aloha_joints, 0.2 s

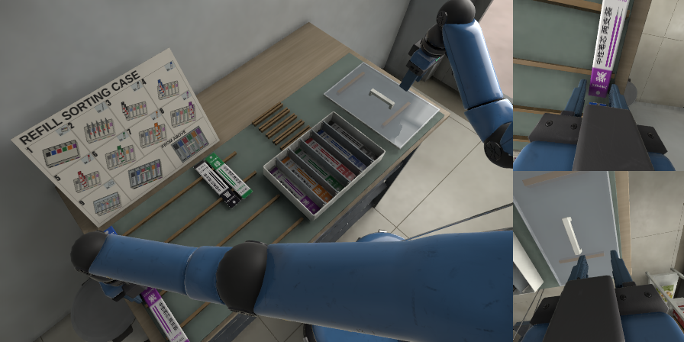R joints 34 -2 117 3 -110 -24, 376 -402 108, 10 -1 -99, -15 -99 0, 44. L joints 28 44 33 -6 -86 143, 556 492 33, -17 2 -98, 17 99 -1, 44. Torso joints 709. Base. Camera 246 394 830, 35 -34 -87, -76 -65 -5
[0.485, 0.769, 0.583, -0.103, -1.495, 2.501, 0.47, 0.589, -0.031, 2.041, 0.046, -1.918, -0.417, 0.47, 0.709, 0.000, 0.000, 0.000]

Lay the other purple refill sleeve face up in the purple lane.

[0.485, 0.773, 0.575, -0.103, -1.490, 2.502, 0.04, 0.589, -0.031, 2.041, 0.046, -1.918, -0.417, 0.47, 0.709, 0.000, 0.000, 0.000]
